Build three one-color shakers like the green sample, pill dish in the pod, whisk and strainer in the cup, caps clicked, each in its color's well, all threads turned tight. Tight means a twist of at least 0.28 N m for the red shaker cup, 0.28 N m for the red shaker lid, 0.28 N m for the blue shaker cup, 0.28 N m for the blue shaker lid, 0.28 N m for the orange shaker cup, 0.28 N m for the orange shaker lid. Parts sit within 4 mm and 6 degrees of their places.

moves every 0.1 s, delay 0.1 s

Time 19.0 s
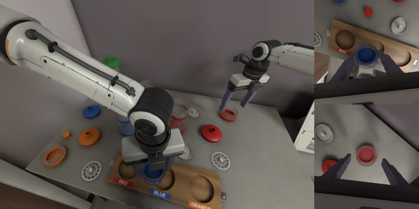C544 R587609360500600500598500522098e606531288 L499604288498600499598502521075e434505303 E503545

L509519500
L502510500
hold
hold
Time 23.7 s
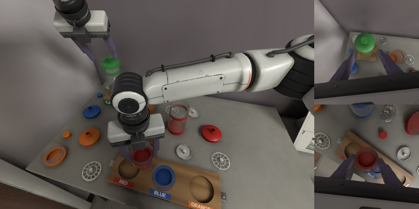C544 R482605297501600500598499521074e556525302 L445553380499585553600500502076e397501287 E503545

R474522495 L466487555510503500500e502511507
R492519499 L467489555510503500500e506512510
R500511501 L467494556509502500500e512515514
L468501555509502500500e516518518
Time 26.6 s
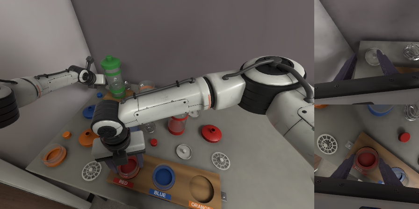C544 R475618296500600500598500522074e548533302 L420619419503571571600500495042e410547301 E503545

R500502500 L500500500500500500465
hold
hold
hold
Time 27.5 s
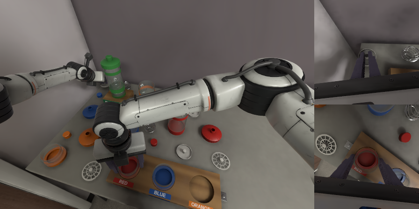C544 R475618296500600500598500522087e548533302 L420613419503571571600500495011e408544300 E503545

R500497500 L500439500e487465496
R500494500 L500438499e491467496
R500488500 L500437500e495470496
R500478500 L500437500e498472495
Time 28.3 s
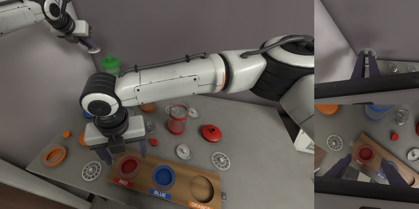C544 R477598297499600501598500522094e551524301 L420559419504571571600500494011e403518297 E503545

R537464536499500499460 L515460474500513500500
R542474541500500500460 L523476456500519500500
R545481544 L527490445500523499500
R547486545e533496495 L530500440499526499500
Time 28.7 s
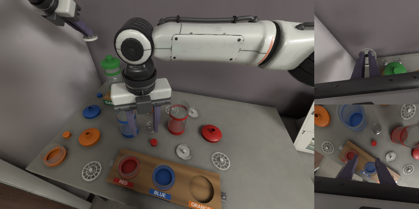C544 R493583313499600500598501522054e566517301 L427543405519570569596501473011e395512290 E503545

R548491546e529497494 L531508439499528500500
R548493547e523499495 L531512439499529500500
R547495546e519502496 L531515439499530499500
R547498546e514502497 L531517438499531499500
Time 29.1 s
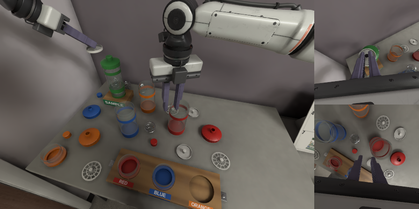C544 R514579334499600500598501522027e579517299 L440546379544570555577501437011e380517277 E503545

R548502546 L530519438499532500500
R547506546 L529519438499532500500
R545516544 L528520438499532499500
R541527541 L527521437498532500500
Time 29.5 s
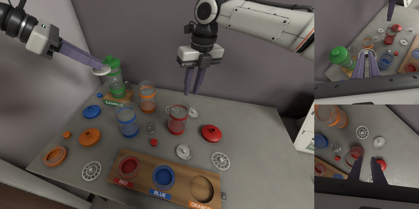C544 R534581354499600499598501521027e584519298 L453554352564571530541501409011e373523269 E503545

R528543529 L526523438499531500500
R514557516e497526503 L525524439499531500500e499508500
R505560506e498526502 L524526439499530500500e501506503
R500554502 L523529440499528500500e504507507
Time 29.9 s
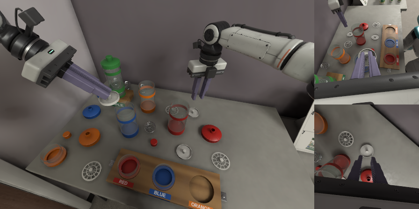C545 R545604364500600499598500522027e582531299 L466565322570571494490501401011e372528268 E503545

R499540500 L522533443499526500500e504510508
R499525500 L519537448499525500500e506511511
R499511500 L514545459499522500500e509513514
L510551470500518500500e510518514
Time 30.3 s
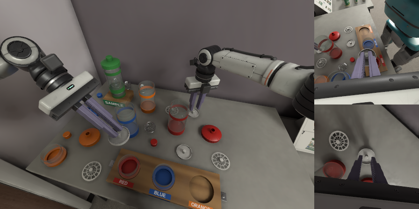C544 R545616364500600500598500522027e581537300 L474578302564571470457500409011e374532271 E503545

L505552484500511500500e508519510
R500500500 L501549495e505517505
L500537500e502510502
L500522500
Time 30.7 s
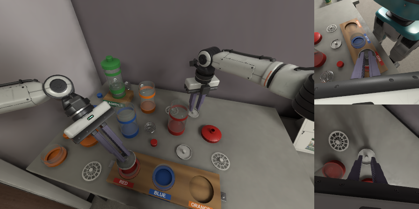C544 R545616364500600500598500522027e581537299 L475601295559570461445500416011e377539276 E503545

L500509500
hold
hold
hold
R500507500 L500501500
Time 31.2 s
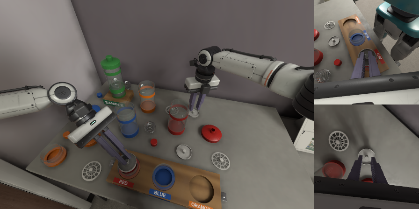C544 R545616364500600500598500522027e582537299 L476604296559571462446500416011e378541276 E503545

R500513499 L500502500
R500514499 L500504500
R500510500500500500473 L500505500
R499506500 L500507500
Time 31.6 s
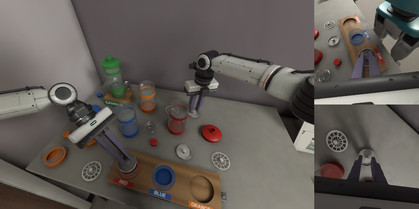C545 R545620364500600500598500521027e581540299 L476605296559571462446500416011e378541276 E503545

R499503500 L500508500
L500509500
L500509500
L500509500
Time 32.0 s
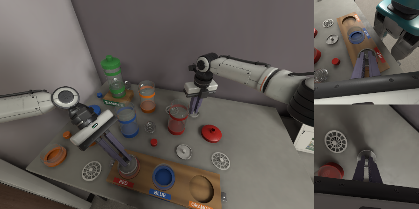C544 R545622364500600500598500521011e581541299 L476608296559571462446500416011e378543276 E503545

L500508501
L500505500
L500502500
hold
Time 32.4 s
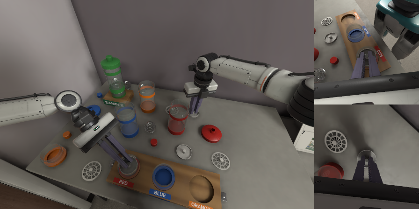C544 R545622364500600500598500521011e581540299 L476611296559571462446500416011e379544277 E503545

hold
L500501500500500500513
R500499500
R500492500 L500500500
R501483500
R502471494 L500498500
R504464484 L500495500
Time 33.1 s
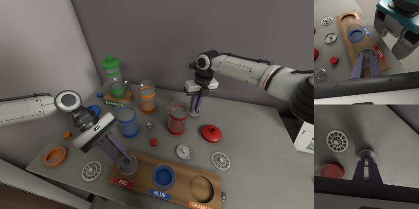C545 R545618364500600500598500522011e582539299 L476611296560571462446500416024e379544276 E503545

R508469467e536479486 L500489500e499499499
R512478452e546482479 L499483500501499501540e496490497
R514485444e546487474 L494480503504491508540
R514490441 L488479506508483516540
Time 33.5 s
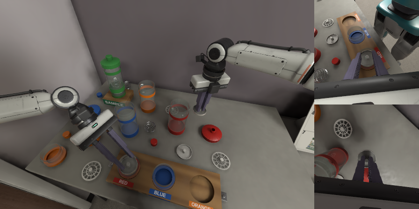C545 R549604348500600502598500522011e602529290 L475605296559572464448500415056e376540274 E503545

R510494439 L479485508510476524534e490473487
R505493440 L472491510509472529500
R495494442 L467496509506469533500
R483494444 L465498508503468535500
